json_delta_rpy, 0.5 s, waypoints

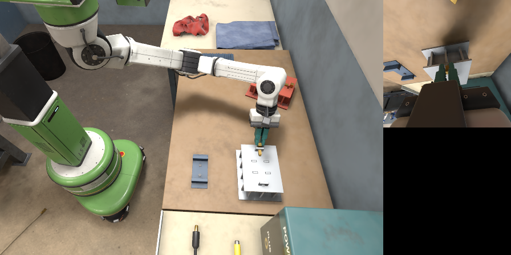R 890 -34 92, 5 -40 -92, 99 12 0, 11. Base. Camera 738 -501 823, -12 55 -83, 98 18 -3

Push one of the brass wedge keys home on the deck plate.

{"arm": {"position": {"x": 0.5, "y": -5.2, "z": -0.3}, "rotation": {"roll": 0.4, "pitch": 0.1, "yaw": 0.0}, "grip": 0.00}, "base": {"forward": 0.1, "left": 0.0, "turn_left": 0.0}}
